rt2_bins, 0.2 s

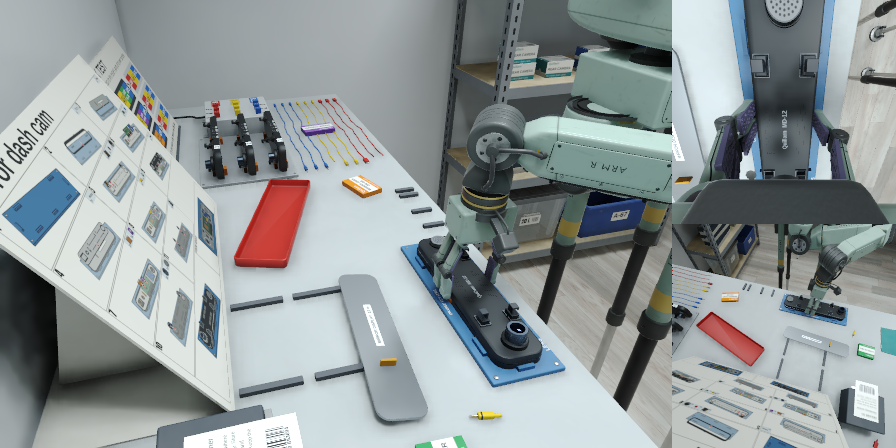R 541 138 33, 0 -8 -100, -100 3 0, 69. Base. Camera 888 675 507, -21 -83 -52, -97 25 -2

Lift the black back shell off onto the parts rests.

0 128 128 135 128 128 128 126 128 128 128
